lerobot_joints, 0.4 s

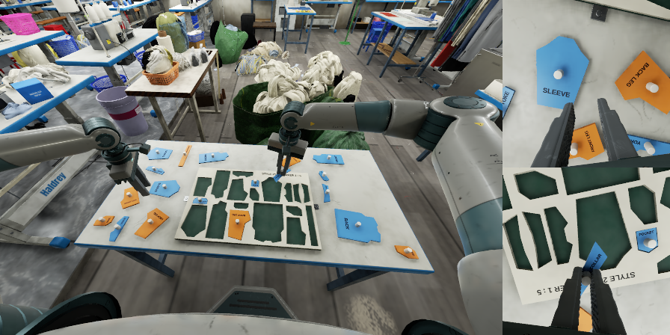R joints 89 26 -102 99 -93 78 -86, 600 -88 77, 0 0 -100, 34 94 0, 13. L joints 89 73 -103 117 83 -78 -25, 483 432 73, 0 0 -100, -94 -34 0, 32. Torso joints 705. Base. Head 4 49. Camera 134 7 627, 66 4 -75, 7 -100 0
{"right_j1.pos": 89.2, "right_j2.pos": 25.7, "right_j3.pos": -101.7, "right_j4.pos": 99.0, "right_j5.pos": -93.1, "right_j6.pos": 77.9, "right_j7.pos": -86.3, "right_grip.pos": 10, "left_j1.pos": 88.7, "left_j2.pos": 73.2, "left_j3.pos": -102.8, "left_j4.pos": 117.4, "left_j5.pos": 83.2, "left_j6.pos": -77.7, "left_j7.pos": -25.2, "left_grip.pos": 25, "t1.pos": 704.9, "forward.pos": 0.0, "left.pos": 0.0, "turn_left.pos": 0.0, "pan.pos": 3.8, "tilt.pos": 48.7}

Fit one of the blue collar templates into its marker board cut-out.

{"right_j1.pos": 89.9, "right_j2.pos": 34.3, "right_j3.pos": -105.2, "right_j4.pos": 110.7, "right_j5.pos": -95.8, "right_j6.pos": 75.8, "right_j7.pos": -115.2, "right_grip.pos": 0, "left_j1.pos": 88.0, "left_j2.pos": 79.2, "left_j3.pos": -101.9, "left_j4.pos": 109.0, "left_j5.pos": 84.9, "left_j6.pos": -76.6, "left_j7.pos": -47.5, "left_grip.pos": 25, "t1.pos": 704.2, "forward.pos": 0.1, "left.pos": -0.1, "turn_left.pos": 0.0, "pan.pos": 3.7, "tilt.pos": 48.7}
